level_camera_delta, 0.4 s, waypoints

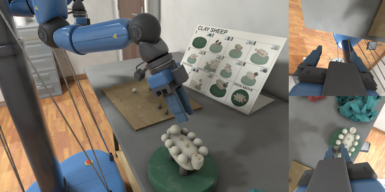R 89 290 448, 41 87 -27, -52 -2 -86, 26. L -326 253 1090, -7 100 -2, 39 0 -92, 94. Base. Camera 454, -2 47 88, 100 4 0

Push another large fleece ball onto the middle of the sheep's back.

R491510465498512496474 L500500500
